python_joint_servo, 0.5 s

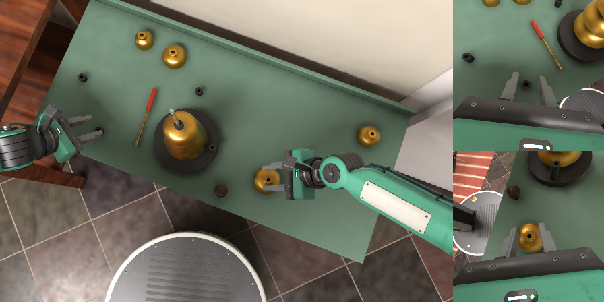R joints 72 56 -115 103 118 -32 -78, 460 -200 67, -7 64 -77, 99 11 0, 38. L joints 73 58 -118 106 39 -15 33, 544 242 68, 43 -48 -77, -75 -66 0, 36. Torso joints 692. Base. Camera 368 -99 1081, 14 1 -99, 9 -100 1
right.servo_j([1.258, 0.975, -2.014, 1.799, 2.060, -0.554, -1.362])
right.gripper.move(0.038)
left.servo_j([1.281, 1.014, -2.066, 1.850, 0.689, -0.260, 0.571])
left.gripper.move(0.036)
torso.move(0.692)
base.move(0.000, 0.000, 0.000)

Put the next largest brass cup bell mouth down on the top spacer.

right.servo_j([1.210, 0.953, -2.003, 1.755, 2.074, -0.537, -1.405])
left.servo_j([1.279, 1.014, -2.064, 1.849, 0.687, -0.259, 0.571])
